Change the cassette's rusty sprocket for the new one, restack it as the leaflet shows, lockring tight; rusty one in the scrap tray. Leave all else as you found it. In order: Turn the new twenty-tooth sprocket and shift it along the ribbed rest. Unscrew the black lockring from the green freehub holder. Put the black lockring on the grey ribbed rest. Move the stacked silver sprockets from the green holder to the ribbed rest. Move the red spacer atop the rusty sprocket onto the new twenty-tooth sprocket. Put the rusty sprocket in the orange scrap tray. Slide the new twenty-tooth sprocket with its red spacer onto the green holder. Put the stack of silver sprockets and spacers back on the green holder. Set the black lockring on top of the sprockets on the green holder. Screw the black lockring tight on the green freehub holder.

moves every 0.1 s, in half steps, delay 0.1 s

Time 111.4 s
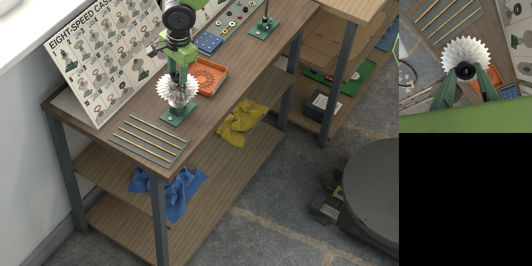C551 R485820562496600497446500584039e559666568

R501500497499574498500
R501500497500574500500
R501500497500574500500
R501500497499574498500
R501500497499574498500
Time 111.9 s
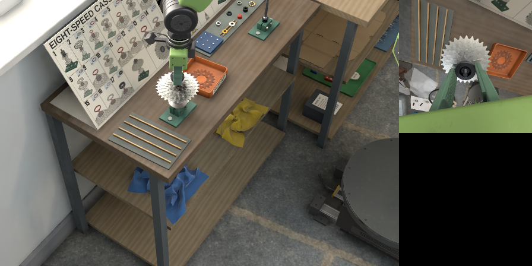C551 R485821562496600500508500600039e559666567

R501500497500574500500
R501500497500574500500
R501500497499574498500
R501500497499576498500
R501500497500576500500
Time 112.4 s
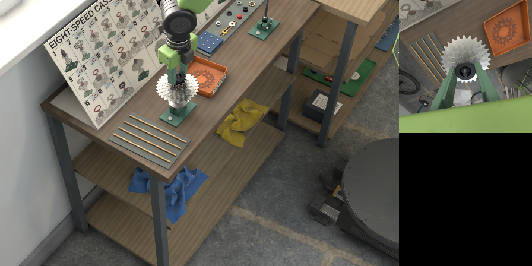C551 R485821562498600503571500570039e558666566

R499500498500578500500
R499500498500578500500
R499500498500580500500
R499500498500580500500
R499500498500580500500
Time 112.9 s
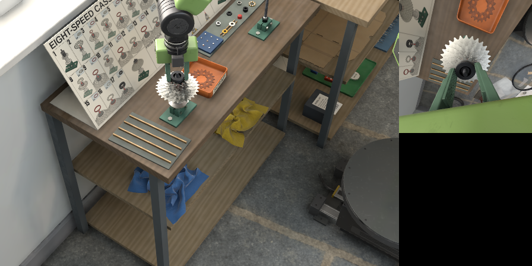C551 R485821562501600504600500495039e557667566

R499500498500580500500
R499500498500582500500
R500500500500582500500
R500502500500564500510
R500502500500530500506
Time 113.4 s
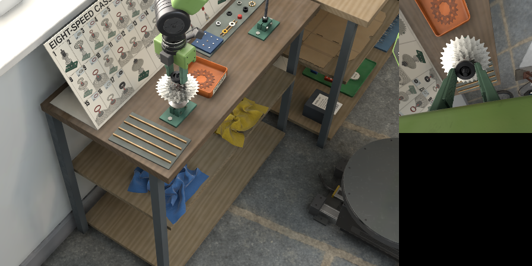C551 R485821562503600503574499433039e557668566

hold
hold
R500500500500480500500
R500500500498446501500
R503500501498424501500
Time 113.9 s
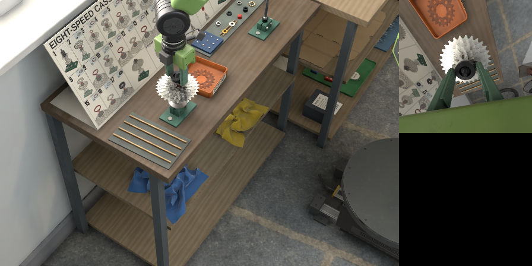C551 R485821562503600503582499442045e557668566

R503500501500420500500
R500500500500420500500
R497498499498420501500
R500498500498422501500
R500500500498424501500
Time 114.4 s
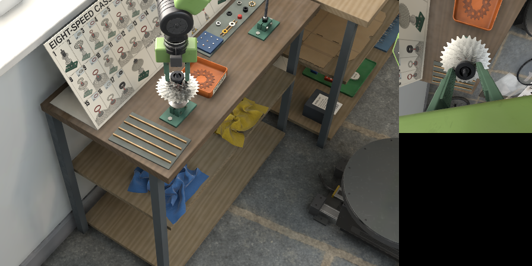C551 R485821562500600503600500508045e557668566

R500500500498424501500
R500500500500424500500
R500500500500424500500
R500500500500424500500
R500498500500426500500
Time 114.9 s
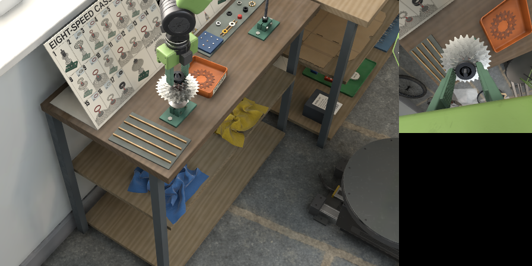C551 R485821562498600502563500577045e558667567

R499500498499426498500
R500502500499424498500
R500500500500424500500
R500498500498424501500
R500500500500422500500
